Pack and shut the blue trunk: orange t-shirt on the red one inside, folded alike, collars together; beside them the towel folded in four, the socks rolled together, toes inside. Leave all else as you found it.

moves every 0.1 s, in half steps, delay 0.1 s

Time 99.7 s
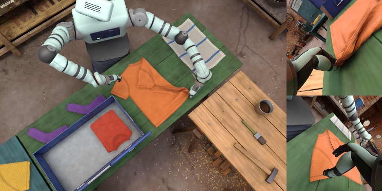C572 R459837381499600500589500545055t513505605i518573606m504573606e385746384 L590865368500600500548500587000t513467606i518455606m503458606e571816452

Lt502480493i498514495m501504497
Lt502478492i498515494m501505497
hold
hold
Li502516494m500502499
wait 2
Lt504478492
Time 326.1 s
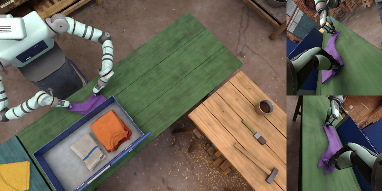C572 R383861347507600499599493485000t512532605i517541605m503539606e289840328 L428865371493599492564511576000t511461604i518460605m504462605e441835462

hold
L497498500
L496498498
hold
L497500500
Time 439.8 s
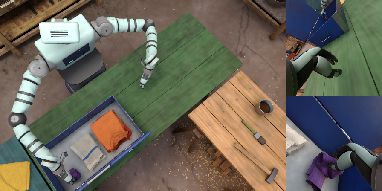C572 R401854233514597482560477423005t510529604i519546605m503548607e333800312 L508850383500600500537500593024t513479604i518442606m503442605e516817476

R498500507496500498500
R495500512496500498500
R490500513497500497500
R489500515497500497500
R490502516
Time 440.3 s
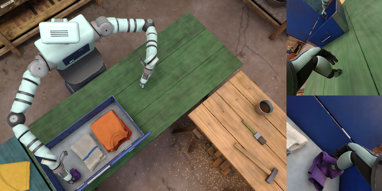C572 R400855234516596479560474424005t510529604i519546605m503548607e330800313 L508850383500600500537500593024t513479604i518442606m503442605e516817476

R489502515
R490500513
R492500515
R490502513
R492502512
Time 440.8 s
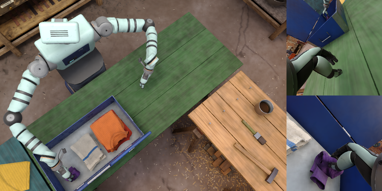C572 R398856237517596479560473424005t510529604i519546605m503548607e326799314 L508850383500600500537500593024t513479604i518442606m503442605e516817476

R492502512
R492502512
R493502511501500502500
R495504509
R495504509501500502500
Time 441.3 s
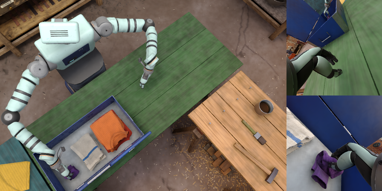C572 R396857240517596479560473424005t510529604i519546605m503548607e324799315 L508850383500600500537500593024t513479604i518442606m503442605e516817476

R495502509501500502500
R495502509503500500500
R496502508503500500500
R497500505501500502500
hold
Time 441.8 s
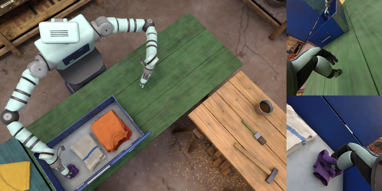C572 R395859242516597481560475424005t510529604i519546605m503548607e323799316 L508850383500600500537500593024t513479604i518442606m503442605e516817476

hold
hold
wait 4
R498498501507500505500t504514496i499492497
R498500501513500510500t503505498i499500499m500501498
R500498503517500514500t502491500i499513500m500513499
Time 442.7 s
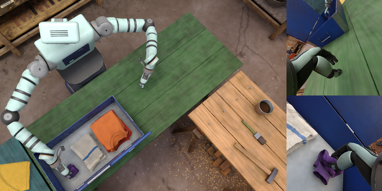C572 R394859242513598484561480423005t511529604i519546605m503548606e323798316 L508850383500600500537500593024t513479604i518442606m503442605e516817476

R500498503521500519500t502484500i499519500m500518499e538492486
R498496504525500521500t501482500i499519500m500517499
R498494504525500521500t501488500i500516499m500514499
R498494501523500518500t500495500i500510499m500505500
R500492503521500516500i500506499m500501500
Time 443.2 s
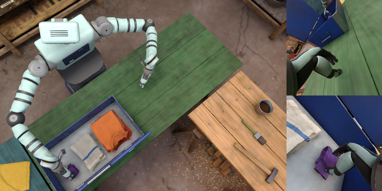C572 R393859243495600506562508422043t513512604i517569605m503568605e332797312 L508850383500600500537500593024t513479604i518442606m503442605e516817476

R498492504518500516500i500499500m500498500
R497494505514500514500i500496501m500498501
R497494505511500509500i500495501m500498501
R497492505507500505500
R497494505m500499500
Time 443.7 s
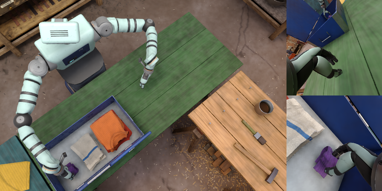C572 R393858244484597521560526425043t513512605i517568605m503567606e342797310 L508850383500600500537500593024t513479604i518442606m503442605e516817476

R495496507501502502500
R494496508500502500500
R495496507496500498500m500501500
hold
hold
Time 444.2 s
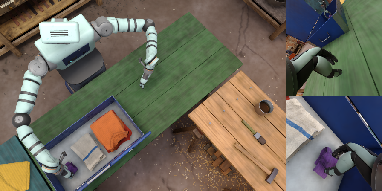C572 R392858245484597520560526424042t513512605i517567605m503566606e340797311 L508850383500600500537500593024t513479604i518442606m503442605e516817476

hold
R498498504496500495500t500495500i500505500m500506500
R495498507491500492500t500494500i500506500
R494498508488500492500
R494500508487500490500
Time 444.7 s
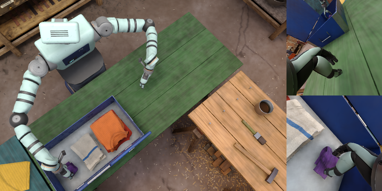C572 R392858245487598516561520423051t512508605i517571605m503571606e337796311 L508850383500600500537500593024t513479604i518442606m503442605e516817476

R495502507487500487500m500501500
R495502507486500486500
R495502507483500486500
R495502507484500487500
R495504507484500487500
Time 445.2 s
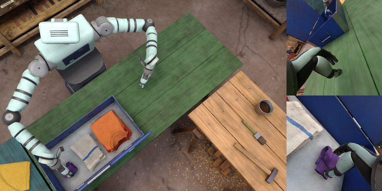C572 R391859246499600501562501421054t512506605i517573605m503573605e327795314 L508850383500600500537500593024t513479604i518442606m503442605e516817476

R497504505484500487500
R498502504484500487500
R498502504485500489500
R498502504488500489500
R500502503491500492500
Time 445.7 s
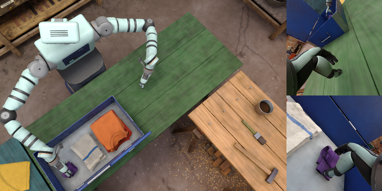C572 R391861246510599486561483423054t512506605i517573605m503573605e321796317 L508850383500600500537500593024t513479604i518442606m503442605e516817476

R500502503495500497500
hold
hold
R500496503
R500496503499500498500t500503500i500497500m500497500
R502498499497500497500t500508500i500492500m500492500
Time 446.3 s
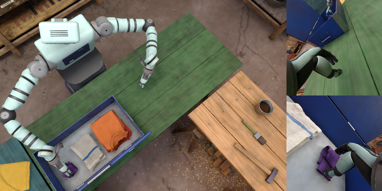C572 R391862246513598483560479423054t512506605i517573605m503573605e319797317 L508850383500600500537500593024t513479604i518442606m503442605e516817476

R506498495495500497500t500512500i500488500m500488500
R509498492495500497500t500511500i500488500m500489500
R509498489496500495500t500502500i500498500m500499500
R509496489495500497500t501507499i500496499m500498499
R509496489493500495500t500503500i500498500m500497500
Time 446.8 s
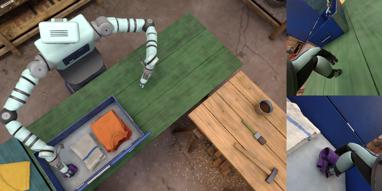C572 R393862244516597480560474424032t513516605i517561605m503561606e320799317 L508850383500600500537500593024t513479604i518442606m503442605e516817476

R509498489493500495500t500504500
R508498491493500495500t500502500i500498500m500498500
R509498489495500497500t500501500m500499500
R509498489497500497500t500501500
R508498491496500495500
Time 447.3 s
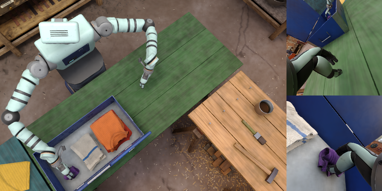C572 R396862240520595475559468426027t513519605i517559605m503559605e322802316 L508850383500600500537500593024t513479604i518442606m503442605e516817476

R506498492493500495500
R505498493493500495500
R503498497495500497500t500501500i501499500
R503498500
hold
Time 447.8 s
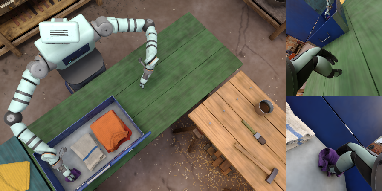C572 R398862238523593471557462427027t513520605i518559605m503559605e324805316 L508850383500600500537500593024t513479604i518442606m503442605e516817476

Rt500501500
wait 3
Ri499500501
hold
R500496503504500502500t499495499i499505500m500505500e513484494
R498494504509500508500t499488499i499512499m500510499
R497490505516500513500t500487499i500513499m500510500
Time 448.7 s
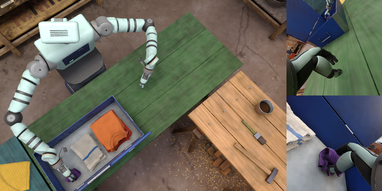C572 R398862238522594473558465427030t512518604i517561606m503561606e325804316 L508850383500600500537500593024t513479604i518442606m503442605e516817476

R494490508518500516500t500492500i500507499m500506500
R492488512517500514500t501498500i501501500
R490488513517500514500
R489490515517500514500
R490492516516500513500i500499500
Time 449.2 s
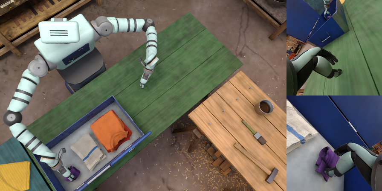C572 R395860240509599488562485423048t513509604i518570605m503569605e328796314 L508850383500600500537500593024t513479604i518442606m503442605e516817476

R489494517515500511500
R489494517513500510500
R489494517511500507500t500500501
R490496516508500506500
R492498512508500506500
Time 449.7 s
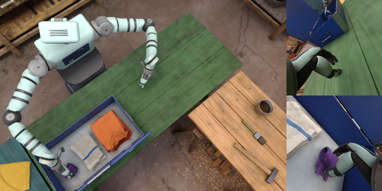C572 R392860245500600501562501422047t513509604i518569605m503569605e329793314 L508850383500600500537500593024t513479604i518442606m503442605e516817476

R492500509507500505500
R495500507504500505500
R498498504503500503500
R500496503
hold
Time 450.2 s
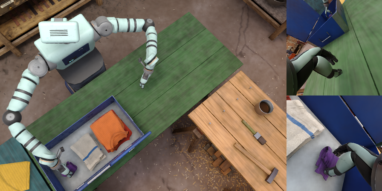C572 R391860246496600505562507422047t513509605i518569605m503569605e329793313 L508850383500600500537500593024t513479604i518442606m503442605e516817476

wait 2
Rm500499500
R497496505504500505500i500499500
R494494508508500506500t500505500i500496500m500498500
R494494508512502508500t500501500i500498500
R493494511513502510500t500502500i500498500
R492494512515500511500t500506499i500496500m500497500
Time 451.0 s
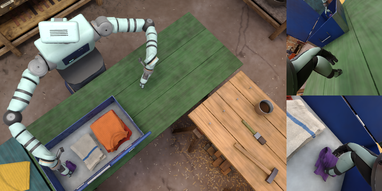C572 R390860247492599511561514422043t513512605i518567605m503568605e331793313 L508850383500600500537500593024t513479604i518442606m503442605e516817476

R493492511516500513500t500510498i500493499m500495499
R493494511516500513500t500510498i500493499m500495499
R493496511517500514500t500506499m500496499
R493494511517498514500t500501500i500498500m500497500
R493494511516500513500t500499501
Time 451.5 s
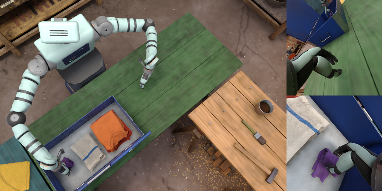C572 R388859251480594526558533426028t513521603i518560604m503562604e336793311 L508850383500600500537500593024t513479604i518442606m503442605e516817476

R493496511516500513500t500498501
R494496508516500513500
R494498508514500514500m500499500
R494498508513500513500
R495496507511500509500
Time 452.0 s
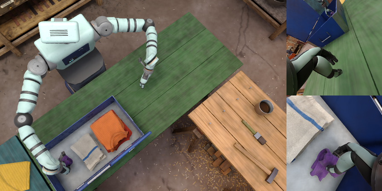C572 R386858253469586540553551432028t513519604i518559605m503560605e345794310 L508850383500600500537500593024t513479604i518442606m503442605e516817476

R497496505509500508500t500499500
R497498505507500505500
hold
hold
hold
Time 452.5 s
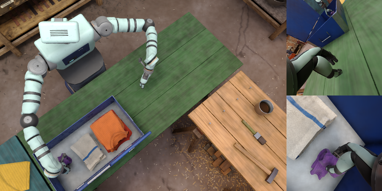C572 R385858254464581546550559437029t513518604i518559605m503560605e351796310 L508850383500600500537500593024t513479604i518442606m503442605e516817476

R500498503501500502500
R501500502504500505500t500504499i500498500m500499500
R503502500505500506500t501508499i500495500m500497500
R502502499507500505500t501513498i500492499m500496500
R502502499507500505500t501511498m500496500
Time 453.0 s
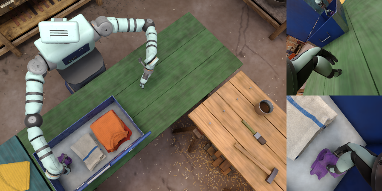C572 R385859253461578549548563439022t513522604i518557605m503558605e356798310 L508850383500600500537500593024t513479604i518442606m503442605e516817476

R501502504505500506500t500509498i500494499m500496500
R499500508504500505500t500507498i500495499m500496499
Ri499494499m500496499e526510507
R495496507t500507498m500496499
Ri499494498
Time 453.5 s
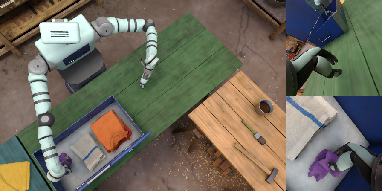C572 R386860253459575552546566441011t513529603i518552604m503553604e370803312 L508850383500600500537500593024t513479604i518442606m503442605e516818476

Ri500494498m500496499
Rt501508498
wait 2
Rt501509497i500494498
Ri500493498m500496499
R497492503495500497500e460486492
R497486505491500492500e409466485
